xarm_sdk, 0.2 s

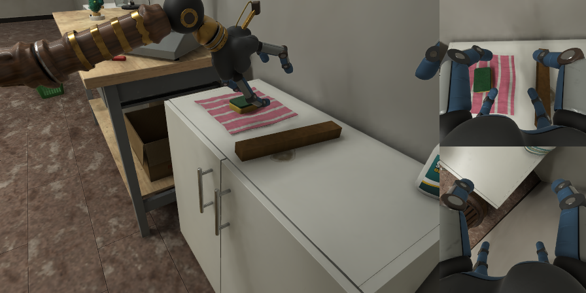R 764 -278 295, 1 2 -100, -3 -100 -2, 195, tips 0 -110 179, 109 0 179, 0 109 179, -109 0 179. L 812 213 148, 77 -2 -63, 43 -72 55, 119, tips 0 69 179, 69 0 179, 0 -70 179, -69 0 179. Camera 354 -333 414, 41 71 -57, 86 -50 0
right.set_servo_cartesian([764.5, -278.1, 294.7, -179.1, -0.7, -1.8])
right.set_gripper_position(850)
right.move_thumb(0.0, -109.6, 178.9)
right.move_index(109.4, 0.0, 179.0)
right.move_middle(0.0, 109.4, 179.0)
right.move_ring(-109.4, 0.0, 179.0)
left.set_servo_cartesian([812.2, 213.2, 148.5, 139.1, -33.3, 56.2])
left.set_gripper_position(517)
left.move_thumb(0.0, 68.9, 178.9)
left.move_index(68.8, 0.0, 178.7)
left.move_middle(0.0, -69.6, 179.1)
left.move_ring(-69.4, 0.2, 178.6)

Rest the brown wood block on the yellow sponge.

right.set_servo_cartesian([764.4, -278.0, 294.7, -179.1, -0.8, -1.8])
left.set_servo_cartesian([796.7, 168.2, 148.0, 139.8, -33.1, 52.8])
left.set_gripper_position(516)
left.move_thumb(0.0, 69.1, 178.9)
left.move_index(69.1, 0.0, 178.7)
left.move_middle(0.1, -69.2, 179.1)
left.move_ring(-70.0, -0.1, 178.7)
